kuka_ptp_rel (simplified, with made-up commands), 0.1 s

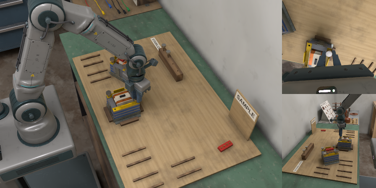R joints 0 17 -7 123 4 41 150, 460 -41 118, 1 0 -100, 35 -94 0, 21. Torso joints 457. Base. Camera 143 -849 1138, 25 61 -76, 92 -39 -1

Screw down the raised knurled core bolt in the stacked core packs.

GRIP(12.6)
